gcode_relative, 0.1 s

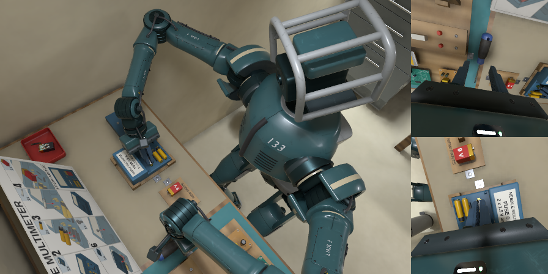R 397 -154 52, -11 39 -92, 96 27 -1, 5. L 408 137 116, 0 0 -100, 22 -98 0, 45. Base. Camera 496 311 970, -29 -44 -85, -91 41 10

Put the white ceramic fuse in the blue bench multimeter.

T1 G91 G1 X-0.6 Y1.3 Z-0.5 A0.7 B0.1 C0.0 S0.1
